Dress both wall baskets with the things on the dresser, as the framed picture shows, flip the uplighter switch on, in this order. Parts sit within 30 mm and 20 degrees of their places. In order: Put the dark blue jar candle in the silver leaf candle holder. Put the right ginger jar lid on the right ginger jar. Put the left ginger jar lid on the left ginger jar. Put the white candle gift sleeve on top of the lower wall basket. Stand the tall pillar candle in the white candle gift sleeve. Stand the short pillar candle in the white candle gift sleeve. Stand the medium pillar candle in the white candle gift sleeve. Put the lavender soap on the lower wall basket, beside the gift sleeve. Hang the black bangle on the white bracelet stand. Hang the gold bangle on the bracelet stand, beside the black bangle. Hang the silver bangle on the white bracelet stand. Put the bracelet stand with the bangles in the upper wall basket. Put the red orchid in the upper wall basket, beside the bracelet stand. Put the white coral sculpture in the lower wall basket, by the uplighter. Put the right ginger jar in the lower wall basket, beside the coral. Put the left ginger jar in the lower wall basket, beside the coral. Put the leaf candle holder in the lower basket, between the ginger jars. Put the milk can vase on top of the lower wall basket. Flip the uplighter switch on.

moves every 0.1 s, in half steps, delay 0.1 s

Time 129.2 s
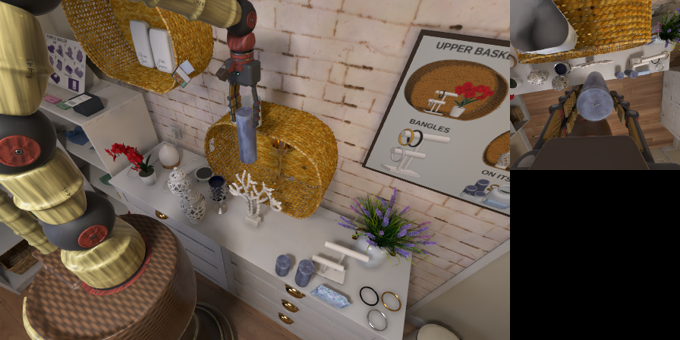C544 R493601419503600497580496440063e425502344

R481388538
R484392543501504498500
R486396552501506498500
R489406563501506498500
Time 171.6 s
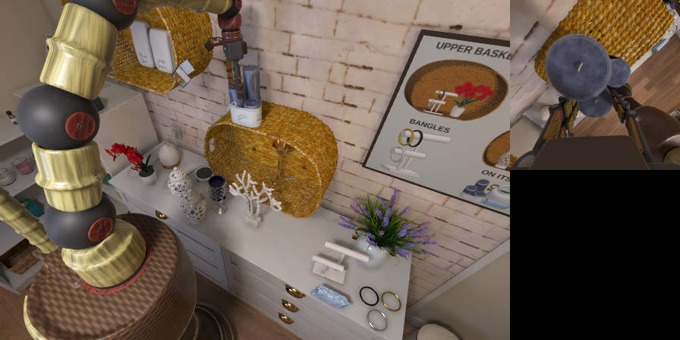C544 R484605467506600496530495405063e433516375

hold
hold
hold
hold
hold
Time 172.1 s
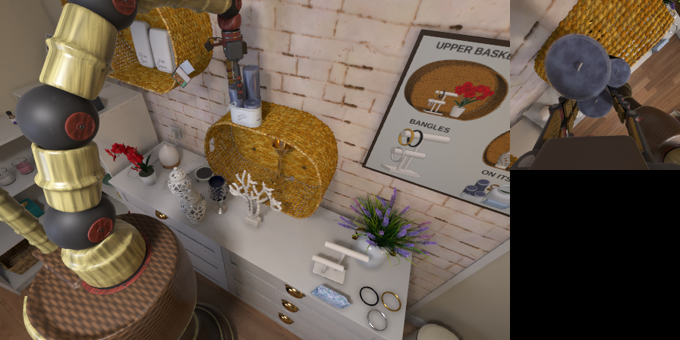C544 R484605467506600496530495405065e433516376

hold
hold
hold
hold
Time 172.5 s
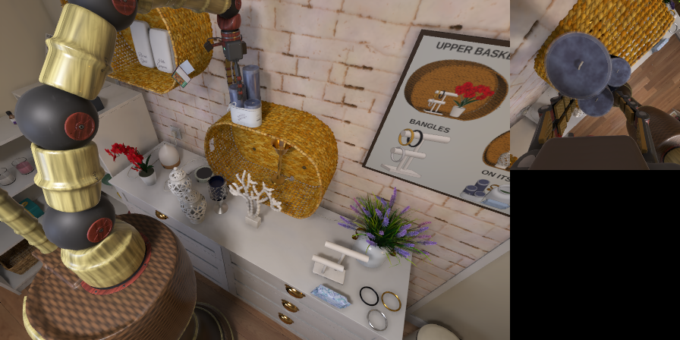C544 R484605467506600496530495405084e433516376

R502496494
hold
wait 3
R501474498
R499452496502498501472
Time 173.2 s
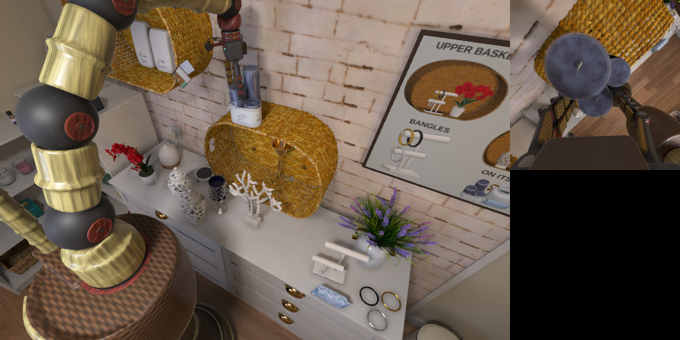C544 R484605467506600496530495405084e433516376

R499436489
R500438477500502500500
R501448457
R504464433499504502500
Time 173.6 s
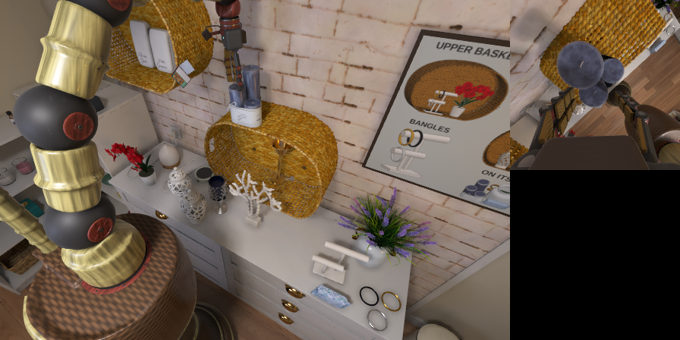C544 R484594466506600497531495405080e432513373

R508476409499506502500
R512482395499510502500
R520502396500512500500
R527524406500512500500
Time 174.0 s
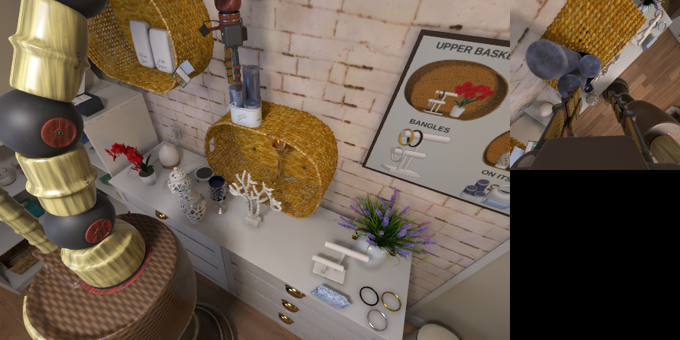C544 R485589450505600497526496404056e428507360

R540554422499512502500
R549570434499512502500
R552582439498512501500
R550582439498512499500
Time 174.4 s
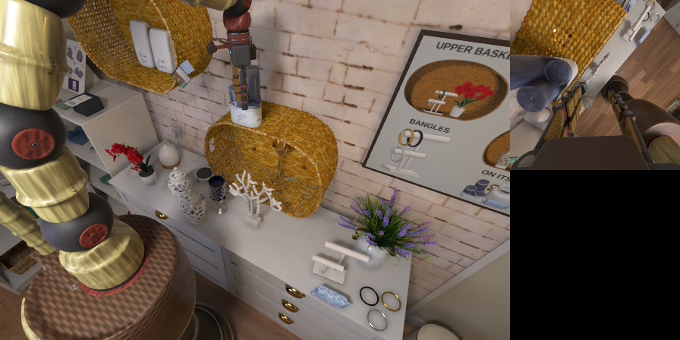C544 R493598433503600497518497402056e429505352

R548582436500512500500
R546580436500512500500
R548580438501514498500
R547582440501514498500
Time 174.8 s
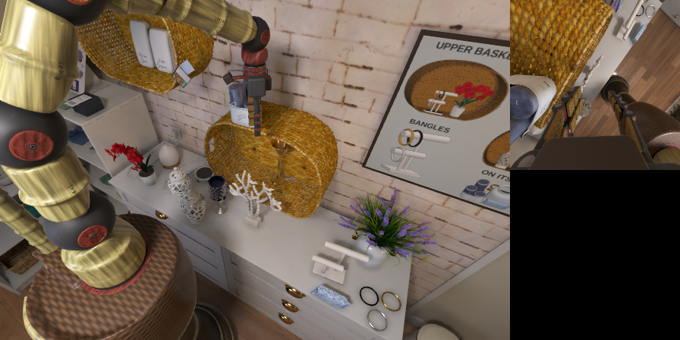C544 R503616421502600497509496400056e434508351

R549582441500512500500
R549582443500512500500
R549582443501514498500
R547582440501514498500
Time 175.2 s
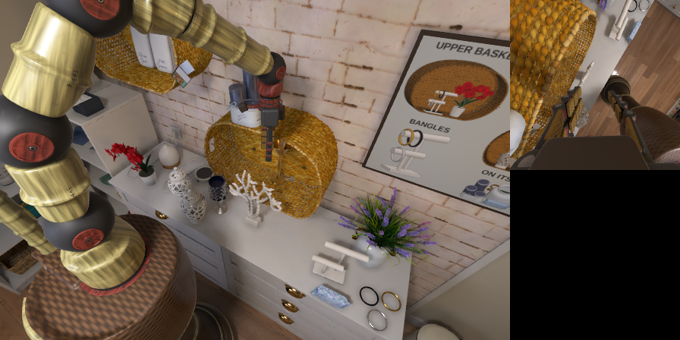C544 R514634409501600497500497400056e442512352

R547580440501512498500
R545580440500512500500
R547580442501512498500
R547582442501512498500
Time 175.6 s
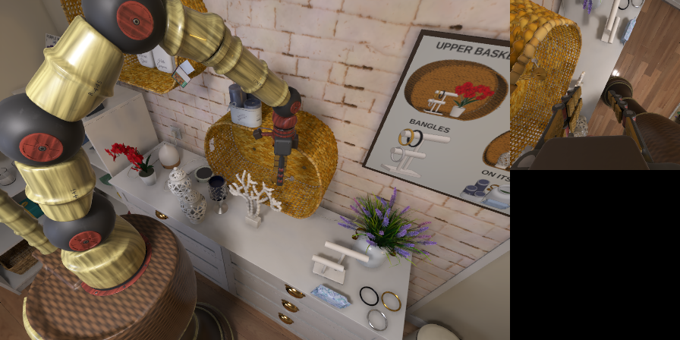C544 R524652397501600497490497401056e453518352

R548582445501512498500
R546582444501512498500
R546580444501512498500
R547580442501512498500
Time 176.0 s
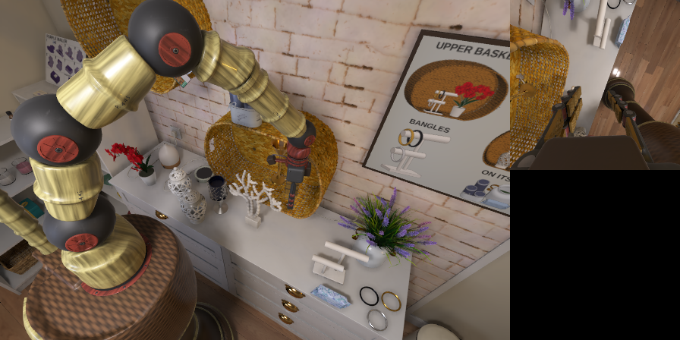C544 R535670385500600498481498402056e466527352

R547582442501512498500
R549582443501510498500
R548580445501510498500
R548580445501510498500
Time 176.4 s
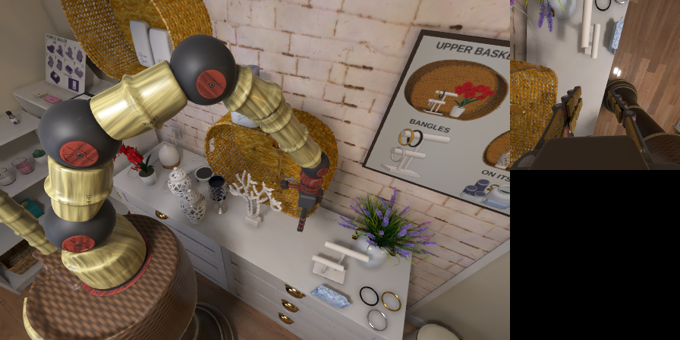C544 R545687373499600498473498404056e479539349

R546580444501510498500
R549582443501510498500
R549582443501510498500
R549580443501510498500
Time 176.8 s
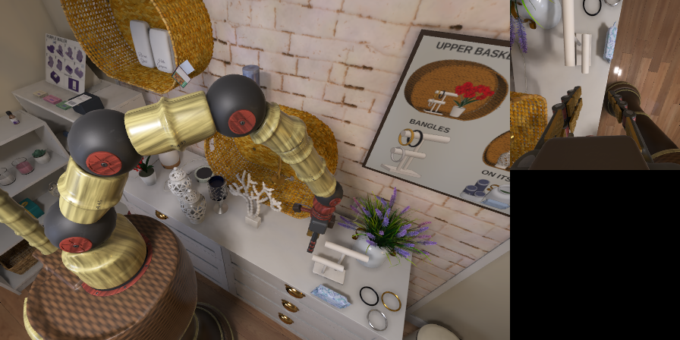C544 R556705361499600499466498406056e491554344

R549580443501510496500
R549580443501508496500
R548580445501508498500
R548580445501508498500
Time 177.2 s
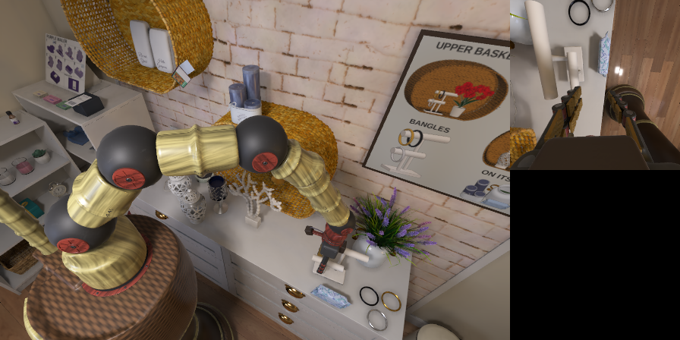C544 R566723349499600500460499408056e502570338

R545576448501508496500
R542566453501506496500
R532548465
R521530477499502498500
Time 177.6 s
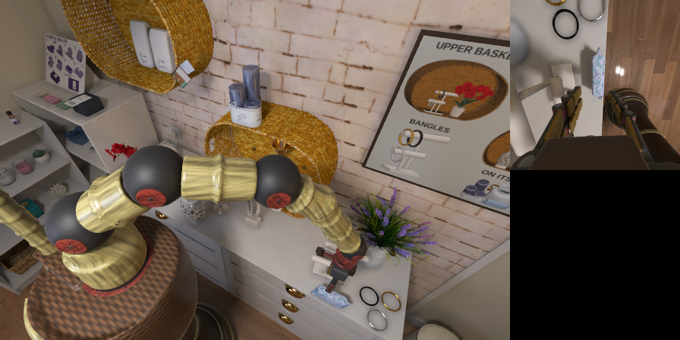C544 R576739338499600500455500411056e509588331

R509514488499502498500
hold
hold
hold
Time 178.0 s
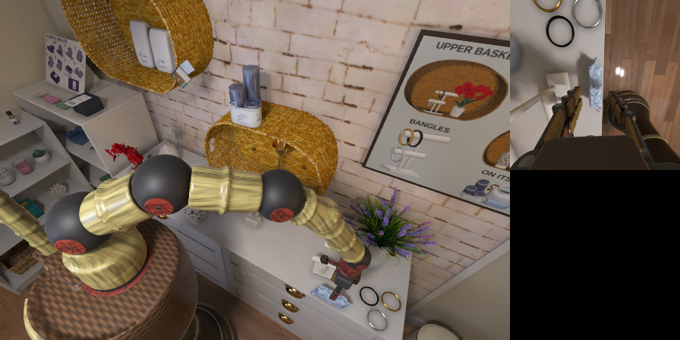C544 R579744335499600500454500411056e510594330

hold
hold
R496496501
R493494502
hold
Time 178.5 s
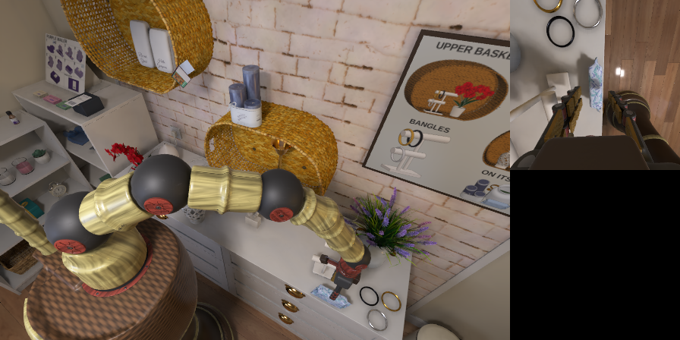C544 R579744335500600500454500411056e510594330

hold
hold
hold
R499512498500502500500
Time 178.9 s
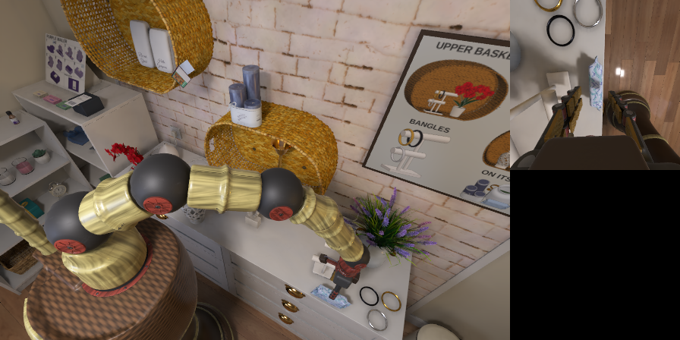C544 R578744336500600500454500411056e510593330

R497530495
R495544495500502500500
R499544496501502498500
R499544498
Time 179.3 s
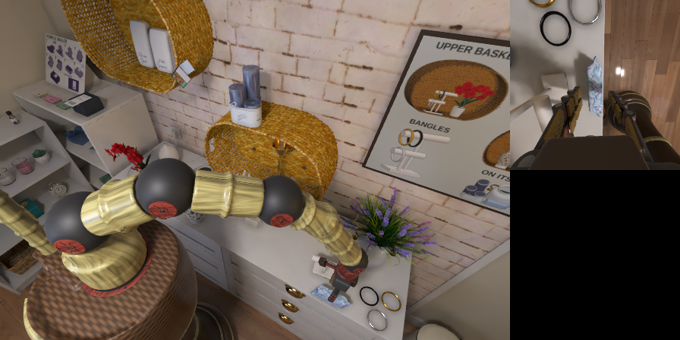C544 R579751335500600500452500412056e511599330

R496542499
R496534499
R496526499
R498512499
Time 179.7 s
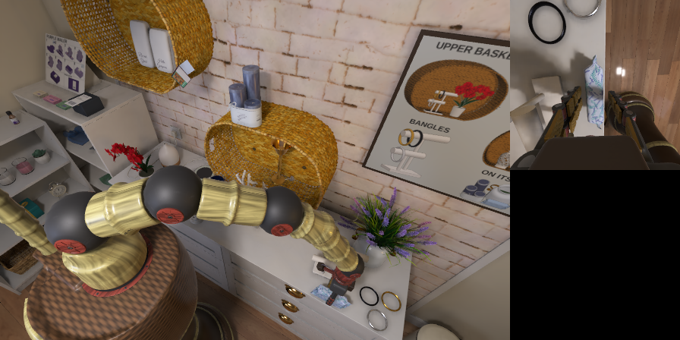C544 R578760335500600500452500412056e512608330

hold
hold
hold
R496496499500502500478
hold
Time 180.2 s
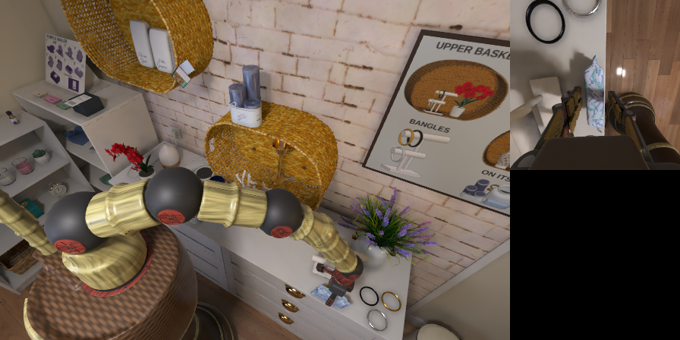C544 R578761335500600500452500412056e512610330

hold
hold
hold
hold
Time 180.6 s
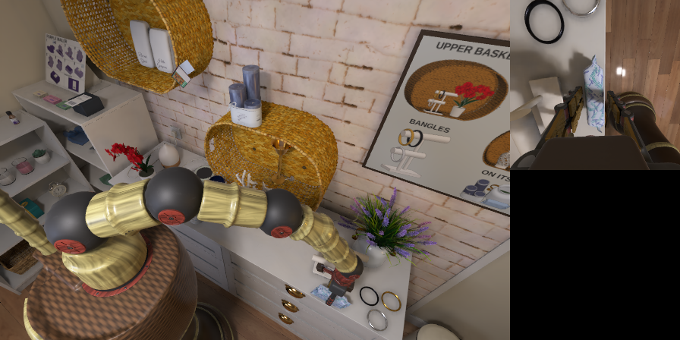C544 R578762335500600500451500413047e512610330

hold
hold
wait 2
R498472499
R496446499
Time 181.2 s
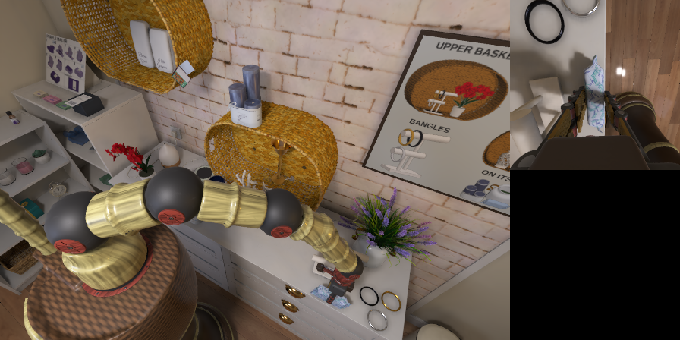C544 R578761335500600500451500413036e512610330

R497412503
R489394510
R480386528
R470390544500502500500
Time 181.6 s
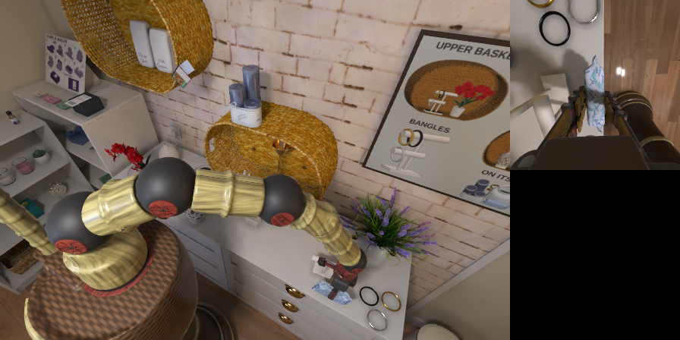C544 R578747336500600500451500413036e510595330

R461398554
R460398557499504502500
R457400559
R459400559501502502500
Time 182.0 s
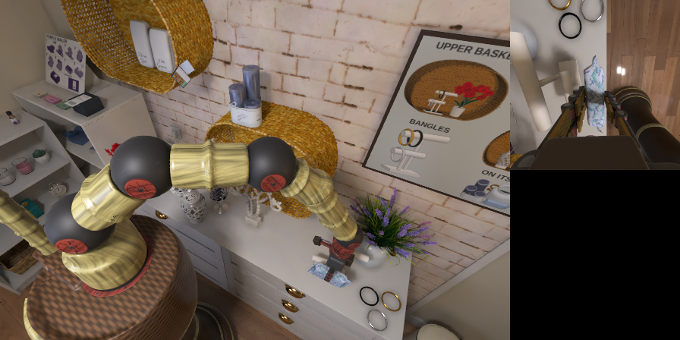C544 R571727346501600500450500413036e504575336

R459400559501502502500
R457400559
R455400558499502502500
R457400559500502500500
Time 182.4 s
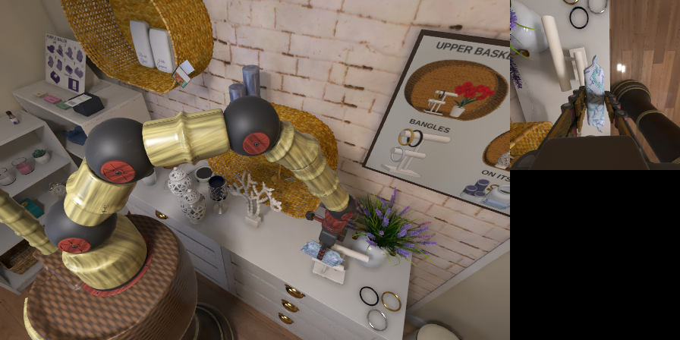C544 R563707358500600500449500414036e495557342

R457400559500502500500
R457400559501502502500
R459400559501502502500
R459400559
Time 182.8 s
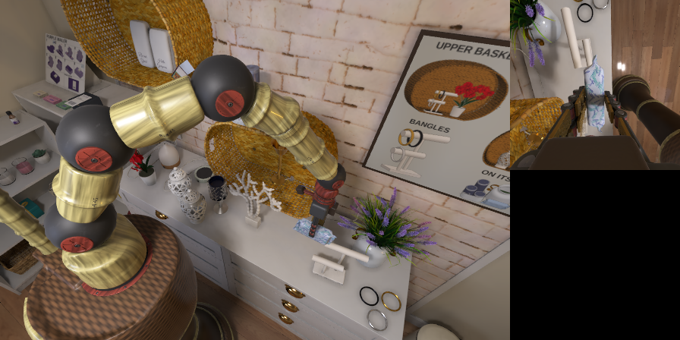C544 R555688370501600500447500415036e483542347

R457400559
R457400559500502500500
R457400559
R457400559
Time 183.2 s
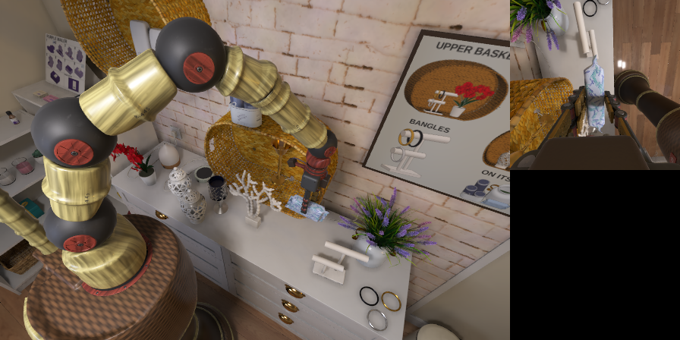C544 R547668383501600500447500415036e471530350

R459400559
R459400559
R459400559
R459398559
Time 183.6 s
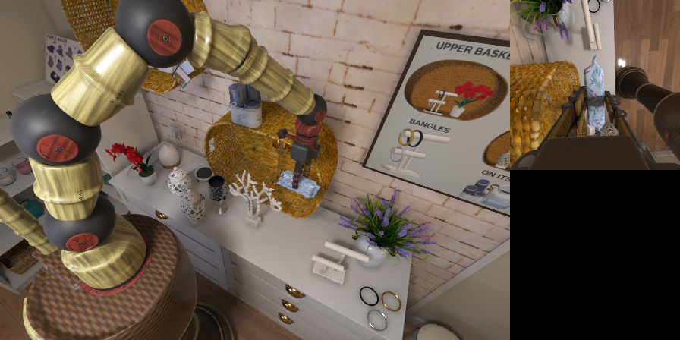C544 R538649395501600500446500416036e460521352

R457400559
R459398561501502502500
R459400561501504502500
R462404564
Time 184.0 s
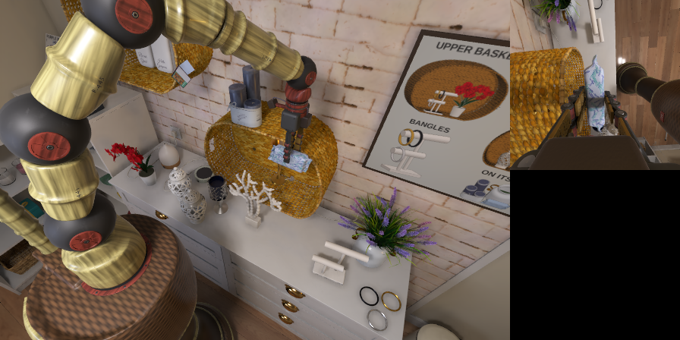C544 R530629407500600500446500416036e451515352

R467416578500498500500
R474432590500494500500
R482454597500492500500
R491476593500492500500
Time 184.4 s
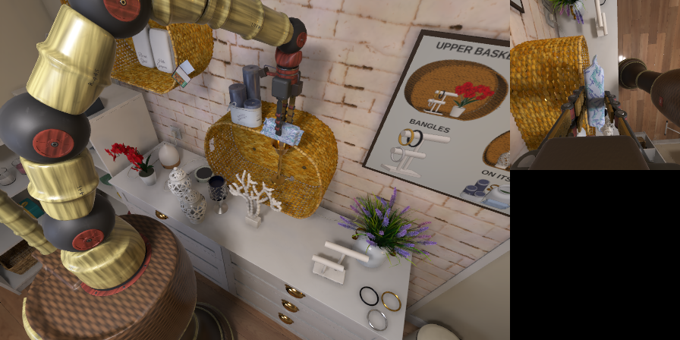C544 R524613423500600500446500416036e446513357

R495500571
R496518546502496501500
R495530517
R498532501
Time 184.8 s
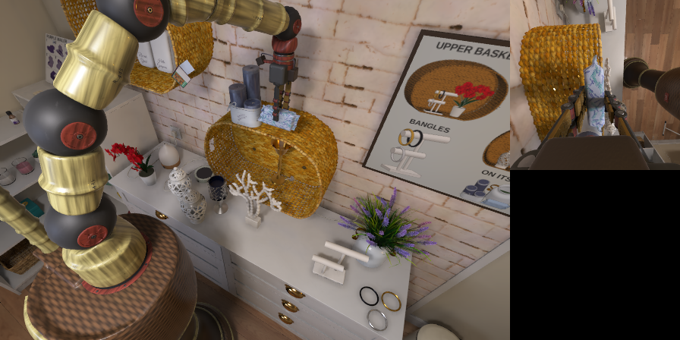C544 R523613439500600499450499413036e450517366

R497518495
hold
R498496499
hold
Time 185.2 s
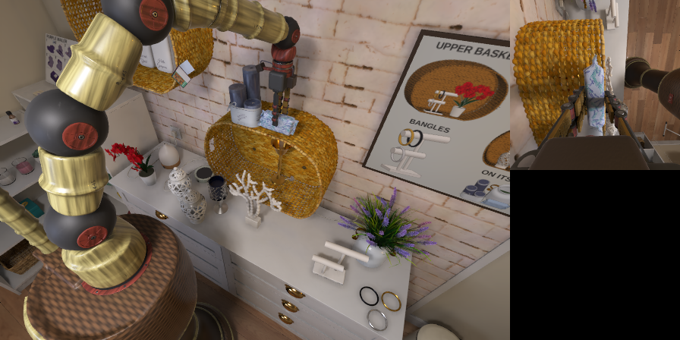C544 R522618440500600500450500413036e450519367

hold
hold
R497496497
R497500497
